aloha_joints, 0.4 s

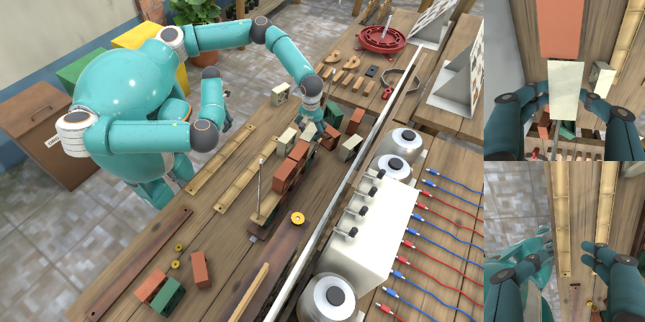R joints 98 -1 -78 98 -97 88 -50, 212 173 217, 3 -1 -100, 98 -21 3, 50, tips 0 -34 145, 12 33 146, -12 33 147. L joints 91 55 -86 78 -90 76 -150, 571 256 231, 11 9 -99, -97 22 -9, 38, tips 0 28 144, 12 -28 146, -12 -27 146. Torso joints 486. Base. Camera 636 -539 1049, -25 55 -80, 92 39 -3
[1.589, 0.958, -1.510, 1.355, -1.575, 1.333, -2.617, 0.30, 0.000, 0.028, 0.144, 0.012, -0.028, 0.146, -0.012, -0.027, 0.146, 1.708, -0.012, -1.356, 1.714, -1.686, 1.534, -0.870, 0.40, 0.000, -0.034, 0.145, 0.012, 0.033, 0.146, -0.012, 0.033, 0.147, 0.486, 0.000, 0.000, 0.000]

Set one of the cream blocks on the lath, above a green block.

[1.581, 0.901, -1.500, 1.215, -1.515, 1.376, -2.717, 0.18, 0.000, 0.007, 0.137, 0.012, -0.010, 0.141, -0.012, -0.010, 0.141, 1.708, -0.013, -1.357, 1.712, -1.686, 1.534, -0.871, 0.40, 0.000, -0.034, 0.145, 0.012, 0.033, 0.146, -0.012, 0.033, 0.147, 0.486, 0.000, 0.000, 0.000]
